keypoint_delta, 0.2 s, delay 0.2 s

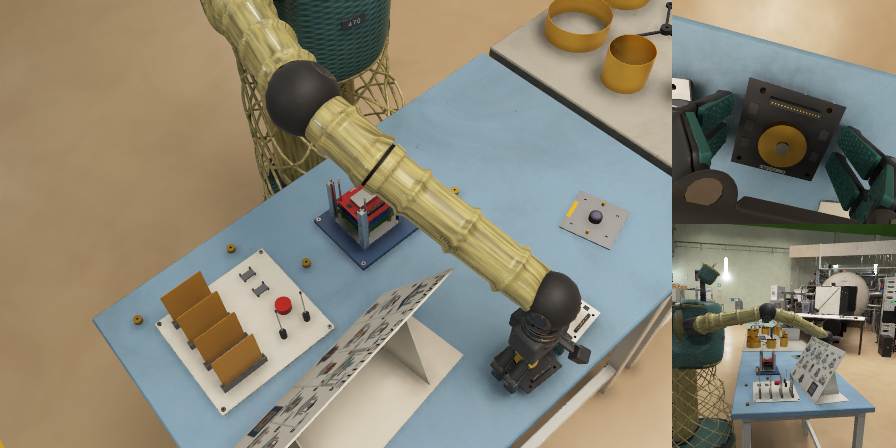R 244 1158 487, 0 100 0, -81 0 -59, 102. Base. Camera 2056, -7 82 57, 100 8 0

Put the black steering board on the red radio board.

R500501500477499482524499517 B500500500
